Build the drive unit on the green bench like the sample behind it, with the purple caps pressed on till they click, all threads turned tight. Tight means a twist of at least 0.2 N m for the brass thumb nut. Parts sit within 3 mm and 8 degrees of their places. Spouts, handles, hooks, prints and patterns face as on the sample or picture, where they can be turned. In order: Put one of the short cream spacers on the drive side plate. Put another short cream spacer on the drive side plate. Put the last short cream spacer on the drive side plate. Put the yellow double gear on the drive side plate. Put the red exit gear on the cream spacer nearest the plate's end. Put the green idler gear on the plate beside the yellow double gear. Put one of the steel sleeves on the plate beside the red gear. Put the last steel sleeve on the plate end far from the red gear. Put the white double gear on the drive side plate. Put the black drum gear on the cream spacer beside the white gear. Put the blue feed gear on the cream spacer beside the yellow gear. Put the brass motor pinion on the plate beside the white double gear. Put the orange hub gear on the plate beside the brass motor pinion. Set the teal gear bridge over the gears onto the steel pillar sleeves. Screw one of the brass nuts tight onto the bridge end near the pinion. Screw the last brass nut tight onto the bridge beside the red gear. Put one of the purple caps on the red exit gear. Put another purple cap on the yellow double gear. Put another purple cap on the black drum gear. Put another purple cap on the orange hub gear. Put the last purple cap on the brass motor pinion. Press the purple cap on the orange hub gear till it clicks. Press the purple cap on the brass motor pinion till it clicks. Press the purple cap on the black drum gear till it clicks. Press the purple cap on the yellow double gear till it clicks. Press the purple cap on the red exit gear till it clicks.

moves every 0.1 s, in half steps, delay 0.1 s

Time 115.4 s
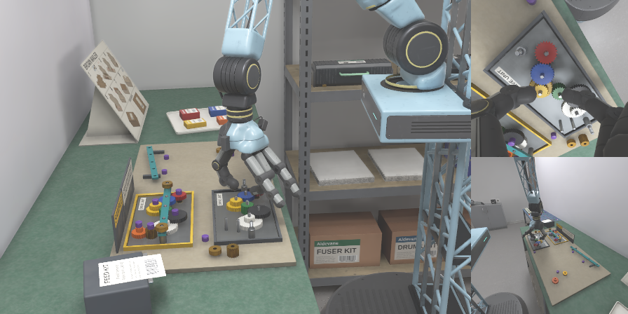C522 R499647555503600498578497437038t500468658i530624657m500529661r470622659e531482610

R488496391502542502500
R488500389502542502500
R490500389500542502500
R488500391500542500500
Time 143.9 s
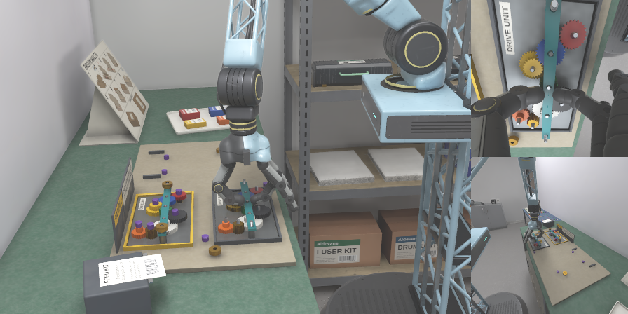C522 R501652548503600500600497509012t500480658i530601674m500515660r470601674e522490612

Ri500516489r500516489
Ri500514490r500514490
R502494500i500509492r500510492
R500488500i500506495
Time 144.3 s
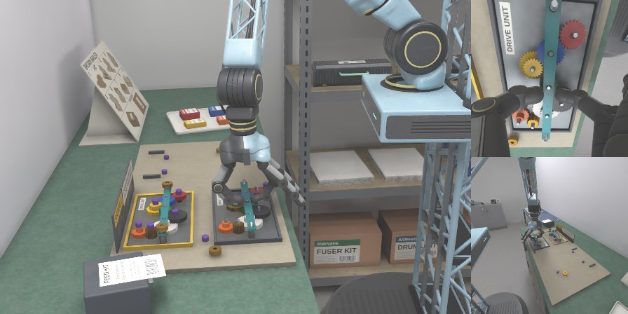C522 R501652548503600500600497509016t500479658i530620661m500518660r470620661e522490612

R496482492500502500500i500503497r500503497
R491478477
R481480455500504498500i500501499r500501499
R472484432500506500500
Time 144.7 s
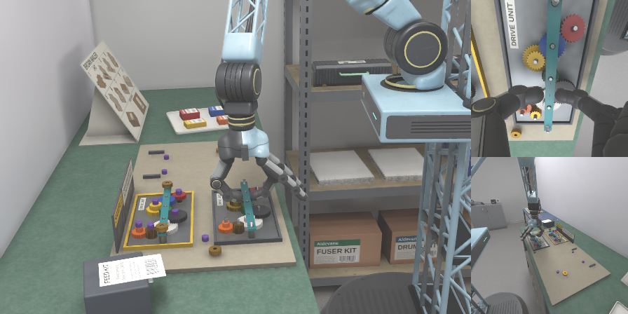C522 R500648544503600500600497508016t500479658i530624657m500518660r470624658e524489613

R467494414500508500500
R464498404500508500500
R460502400500510500500
R460502401500508502500
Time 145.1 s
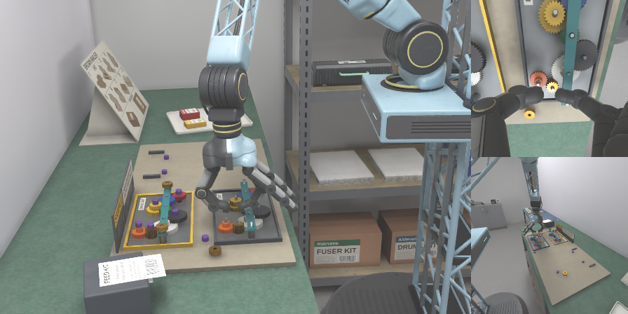C522 R493646526504600500600496502016t500479658i530624657m500518660r470625657e519495604

R465508410500508502500
R470512422498506502500
R479516447498506502500
R488512467
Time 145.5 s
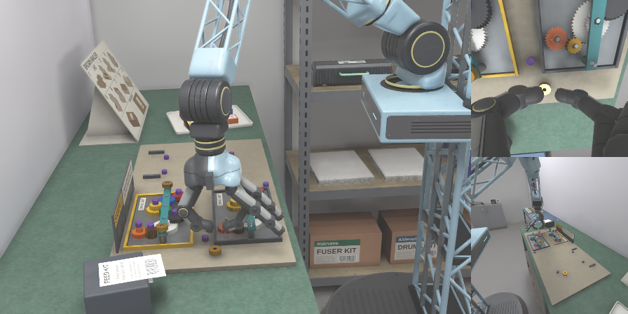C522 R486648508504600500600496496016t500479658i530624657m500518660r470624657e515504592

R495506488
R498502496
R500500500500500500500
hold
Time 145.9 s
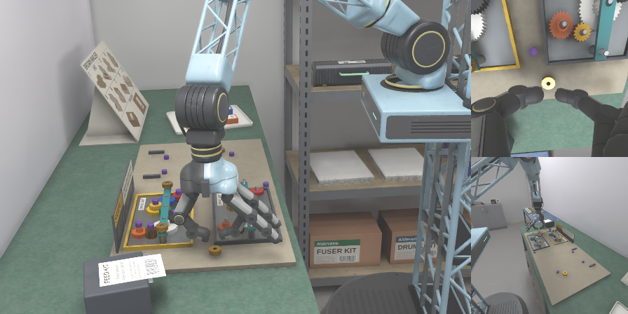C522 R484650505503600500600497495016t500479658i530624657m500518660r470624657e514507589

hold
R500506502t500499500m500502500
R500514502t500495500m500505500
R500522500t500492500m500508500
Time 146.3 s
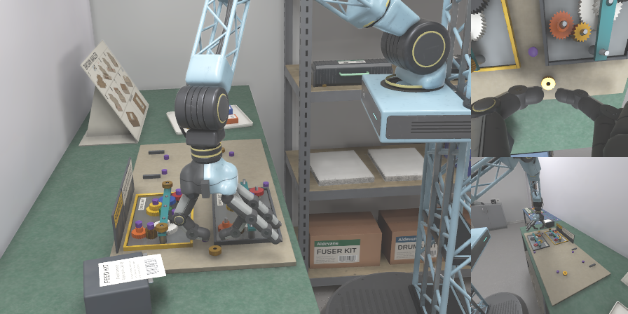C522 R484650505503600500600497495017t500479658i530624657m500519660r470624657e513507588

R500524500
R500522500
R500518502
R500512502
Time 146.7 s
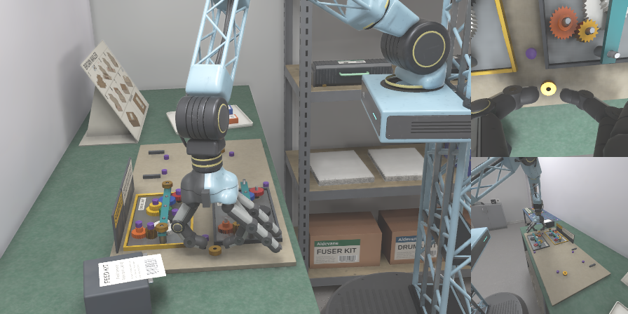C522 R484655505504600500600496495031t500472658i530624657m500526660r470624657e512510587

R500506502
R502502500
hold
hold
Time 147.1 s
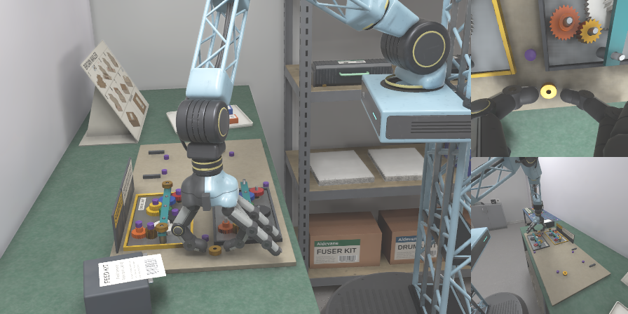C522 R485657505504600500600496495032t500472658i530624657m500527660r470624657e511511586

hold
Rt500506500m500496500
Rt500507500m500495500
Rm500495500
Rm500495500
Rt500497500m500495500
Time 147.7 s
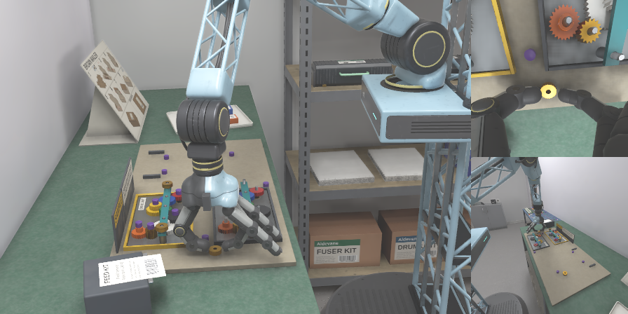C522 R485656505503600500600497495022t500477658i530624657m500522660r470624657e512511586

Rm500495500
Rt500499499m500499499
Rt500503499i500497503m500497498r500497502
Rt500504499i500494505m500497498r500493506
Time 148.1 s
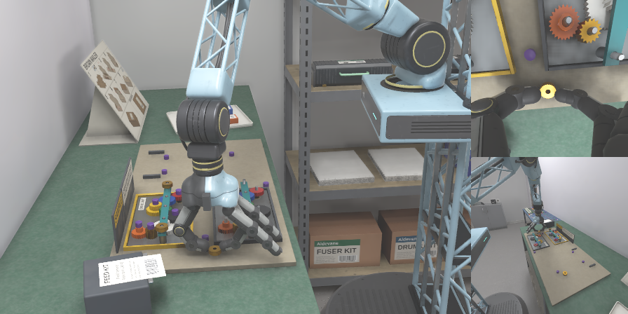C522 R485656505503600500600497495019t500475658i530624657m500518660r470624657e512511586

Ri500493506r500493506
Ri500492506m500496499r500492506
Ri500492506r500492506
R500496500i500492506r500492506
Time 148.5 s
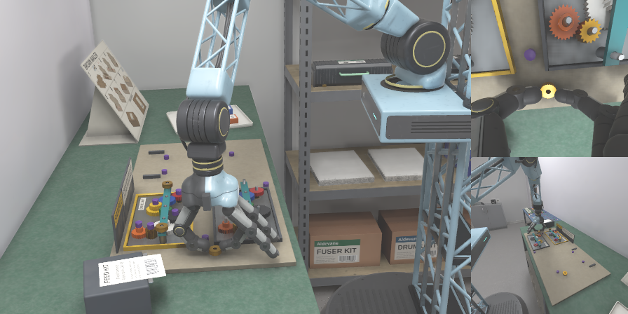C522 R485656505503600500600497495018t500477658i530617663m500518660r470617663e512511586

R500492500i500492505m500496498r500492505
R502482504500496500500
R508470508500490500500i500495503
R519462517500480500500
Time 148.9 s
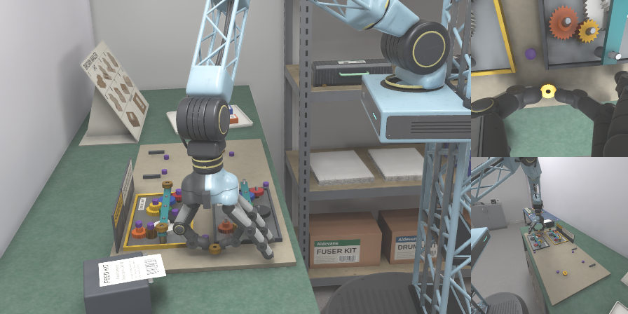C522 R485655505503600500600497496018t500477658i530608669m500518660r470607670e512510587

R533458526500466500500
R548458537500452500500
R555460545500444500500r500499501
R555468545500442498500
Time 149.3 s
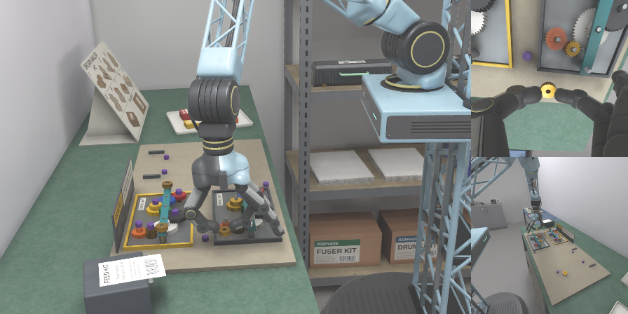C522 R491646510503600501598497520018t500477658i530605671m500518660r470606670e515503594

R550478541500446498500
R538490532500458498500
R527498522500474498500
R515502511500486498500
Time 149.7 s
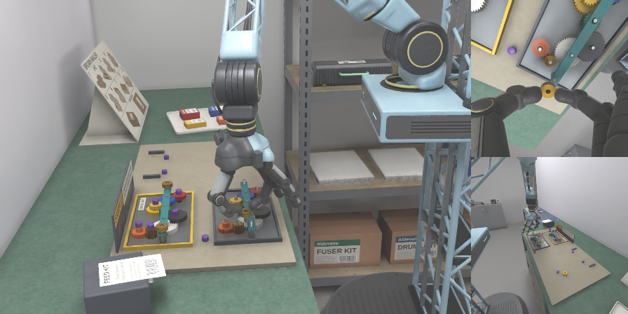C522 R501642519502600502583497555018t500477658i530605671m500518660r470605671e518497603

hold
hold
R500500500
hold
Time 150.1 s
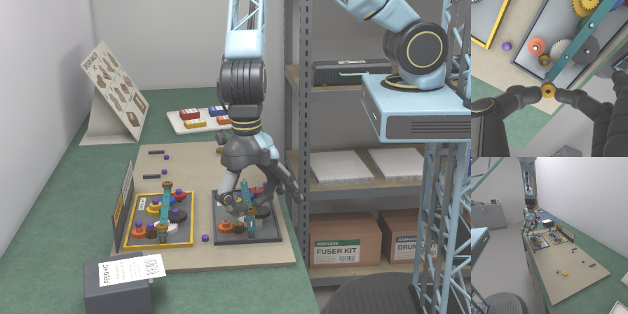C522 R503642521503600502580496560018t500477658i530605671m500518660r470605671e518496604

R500504500500488500500
R502510500500470500500
R502514502500456500500
R500514502500452500500
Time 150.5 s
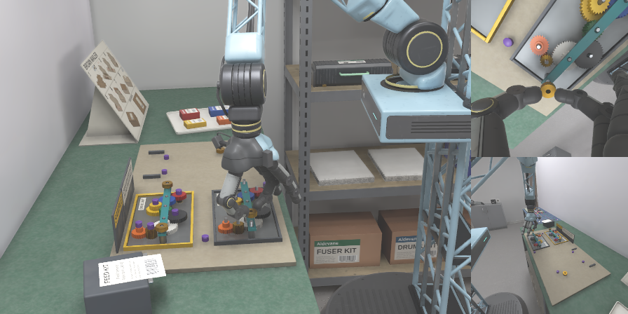C522 R504643520503600502570496571018t500477658i530605671m500518660r470605671e516498605

R500512502500452502500
R500510500500452502500
R500508500500462500500
R500508502
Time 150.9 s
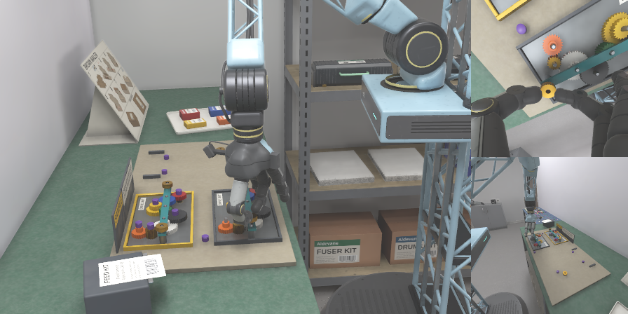C522 R503646521501600503541496591018t500477658i530605671m500518660r470605671e513502606

R500508500
R502506500
R500504500
hold
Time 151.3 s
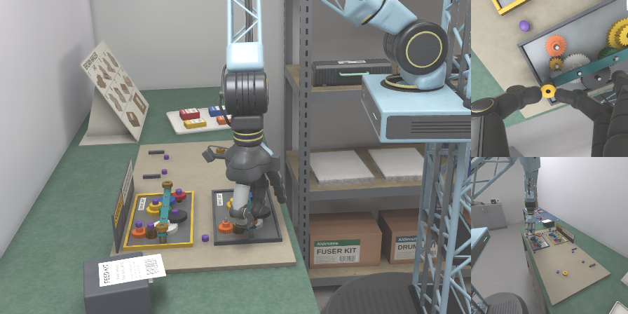C522 R503648521501600504537496593018t500477658i530605671m500518660r470605671e511504606

R500502500
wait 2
R500502500502522498500
R500502500504548496500
R498502500506578496500
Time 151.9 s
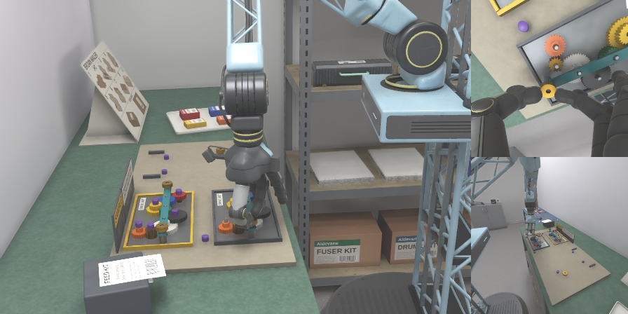C522 R503648521502600504543496590018t500477658i530605671m500518660r470605671e512504605

R498502500506598496500
R498502500504606496500
R500502500502606498500
R500500500500606500500
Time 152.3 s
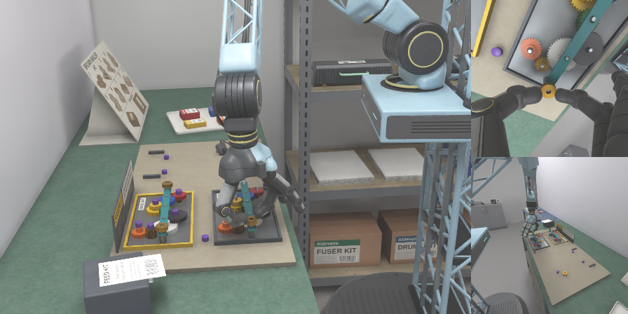C522 R503648520507600504588492546018t500477658i530605671m500518660r470605671e515500601

R500500500500606500500
R500502500500606498500
R500502502500604498500
R500500502500604500500
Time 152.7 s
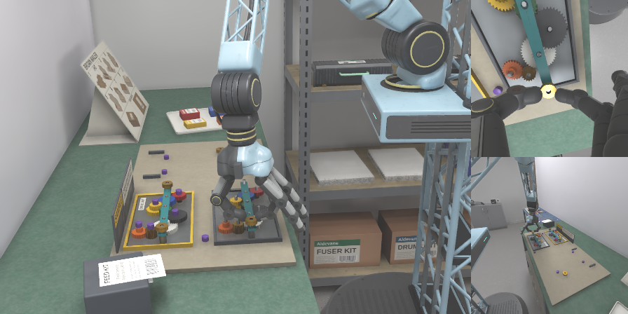C522 R503648520508600497595491470018t500477658i530605671m500518660r470605671e522494596

R500500502502604500500
R500500500502604500500
R500500500500604500500
R500500500500604500500
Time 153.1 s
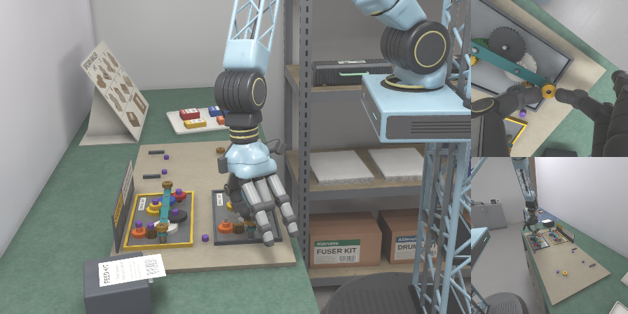C522 R503648520504600493547491412018t500477658i530605671m500518660r470605671e532488588

R500500500500604500500
R500500500502604500500
R500500500502604500500
R500500500502604502500
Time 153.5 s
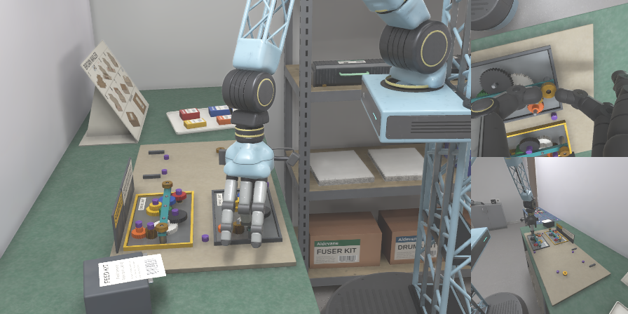C522 R503648520498600491472491404018t500477658i530605671m500518660r470605671e543483577

R500500500500604502500
R500500500500604502500
R500500500502604500500
R500502500502604500500
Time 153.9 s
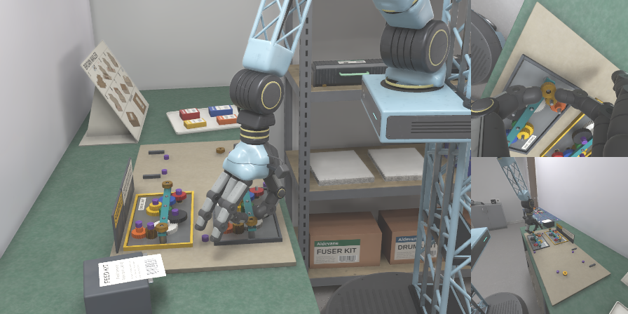C522 R503648520493600495413491451018t500477658i530605671m500518660r470605671e555482565

R500502500502602502500
R498500500502602502500
R498500500502604502500
R498502500500604502500
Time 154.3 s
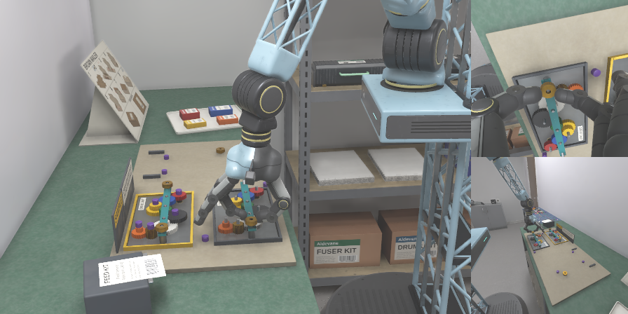C522 R503648520492600502403492524018t500476658i530605671m500518660r470605671e566485552

R500502500500606502500
R498502500500606500500
R498502500502588500500
R498502500502566500500e526526463
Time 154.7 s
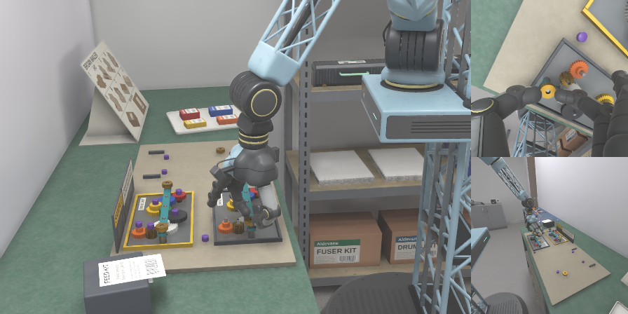C522 R503648520496600507449492586018t500476658i530605671m500518660r470605671e574490542

R500502500502536500500
R500502500500512500500
hold
hold
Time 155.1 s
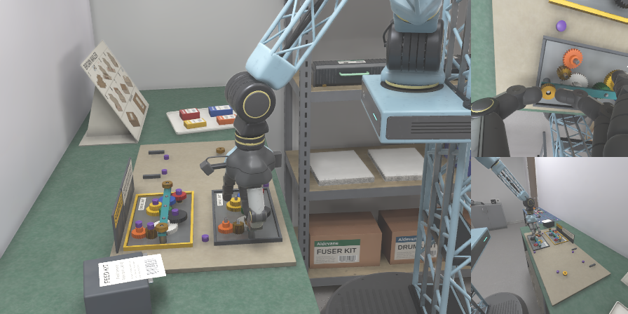C522 R503648520498600508478492597018t500477658i530605671m500518660r470605671e578493537

R502500500502494500500m500497499
R502500500502488500500t500501500m500499500
R502500500500472500500t500499500m500501500
R502500502500450500500
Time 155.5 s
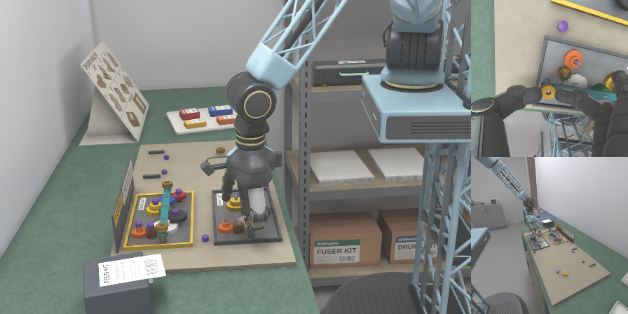C522 R503648520498600509474491596018t500477658i530605671m500518660r470605671e578493537

R500500502500424500500t500498500m500501500
R500500500500404498500t500497500i500507495m500504500r500507495
R500500502500394498500i500509494m500504500r500509494
R500500502498392498500t500499500i500513491r500513491
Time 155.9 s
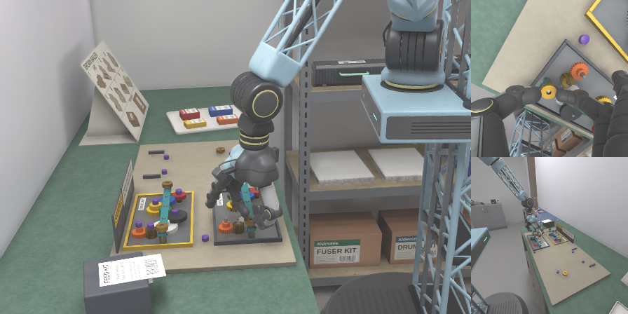C522 R503648520494600507430491570021t500475658i530606670m500520660r470606670e573489544

R500498500498394500500i500511493r500511492
R500498500500394500500i500509493r500509493
R502498500500394498500i500506495r500506495
R500500500500396498500
